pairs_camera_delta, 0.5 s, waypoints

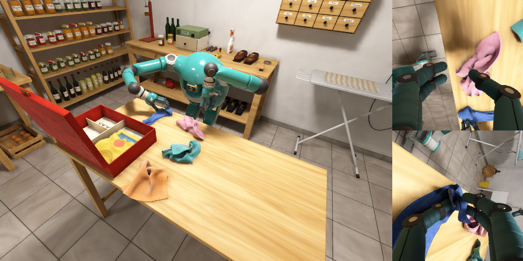R -203 -151 1238, 77 46 45, 64 -63 -45, 15, tips 0 -17 145, 12 15 146, -12 15 146. L 62 -124 1070, -5 77 64, -65 46 -61, 35, tips 0 27 145, 12 -25 147, -12 -26 147. Base. Camera 714, 5 -78 -63

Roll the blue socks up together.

R: position x=-10 y=+0 z=-2 grip=-1 thumb thumb_x=+0 thumb_y=+1 thumb_z=+0 index index_x=+0 index_y=+0 index_z=+0 middle middle_x=+0 middle_y=-1 middle_z=+0 | L: grip=-1 thumb thumb_x=+0 thumb_y=+0 thumb_z=+0 index index_x=+0 index_y=+0 index_z=+0 middle middle_x=+0 middle_y=+0 middle_z=+0 | base forward=+0 left=+0 turn_left=+0.0
